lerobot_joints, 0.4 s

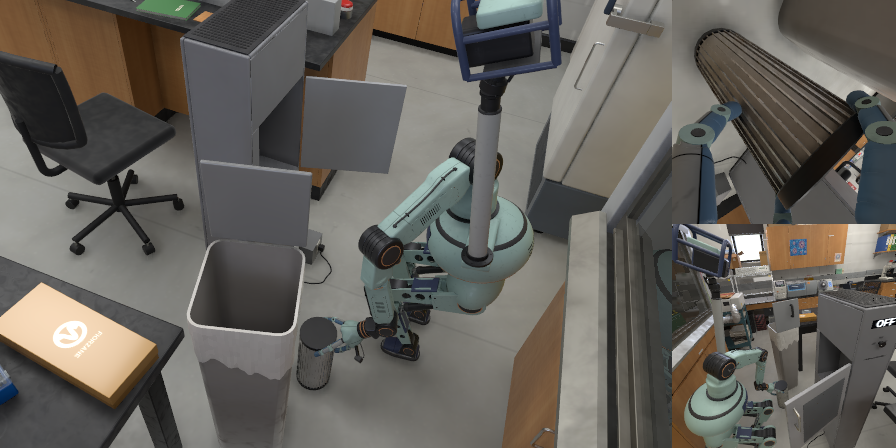R joints -53 104 82 40 -64 1, 252 327 251, 71 16 -68, 66 15 73, 132, tips 0 -62 150, 73 39 145, -68 36 148. Torso joints 89. Camera 21 1307 1869, 18 -68 -71, -93 -35 10
{"j1.pos": -53.3, "j2.pos": 103.7, "j3.pos": 82.2, "j4.pos": 40.4, "j5.pos": -64.0, "j6.pos": 1.0, "grip.pos": 93, "thumb_x.pos": 0.0, "thumb_y.pos": -62.3, "thumb_z.pos": 149.8, "index_x.pos": 73.5, "index_y.pos": 38.8, "index_z.pos": 144.6, "middle_x.pos": -68.4, "middle_y.pos": 35.9, "middle_z.pos": 147.9, "t1.pos": 88.5}

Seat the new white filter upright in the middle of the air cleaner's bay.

{"j1.pos": -53.3, "j2.pos": 103.8, "j3.pos": 82.0, "j4.pos": 40.5, "j5.pos": -63.8, "j6.pos": 1.0, "grip.pos": 79, "thumb_x.pos": 0.0, "thumb_y.pos": -44.8, "thumb_z.pos": 150.0, "index_x.pos": 35.4, "index_y.pos": 23.3, "index_z.pos": 150.5, "middle_x.pos": -26.7, "middle_y.pos": 16.8, "middle_z.pos": 151.2, "t1.pos": 88.4}
